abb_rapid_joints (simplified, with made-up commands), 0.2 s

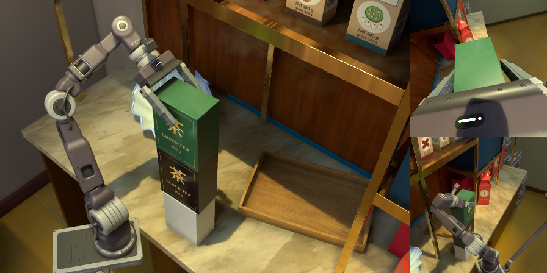R joints 56 -31 74 73 -20 95 66, 353 85 1406, 52 -61 -60, -76 -65 0, 110. Camera 220 -815 2263, 13 67 -73, 98 -20 0
MoveAbsJ [56.0,-31.2,74.3,73.3,-19.5,95.1,65.6], v10, fine, tool0;
g_MoveTo 110.0;

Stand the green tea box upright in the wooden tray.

MoveAbsJ [56.0,-31.2,74.3,73.3,-19.5,95.1,65.5], v10, fine, tool0;
g_MoveTo 85.0;
